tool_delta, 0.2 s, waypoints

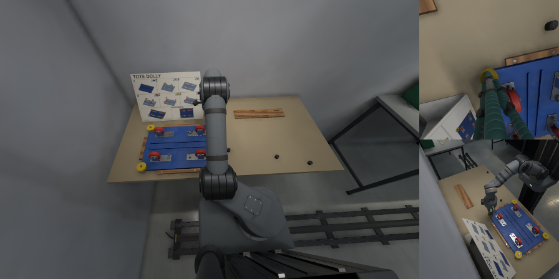R 9 684 595, 1 100 0, 55 -1 -83, 19. Base. Camera 735, 0 82 57, 100 0 0

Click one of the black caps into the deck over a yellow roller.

R501499500500500500481 B500500500
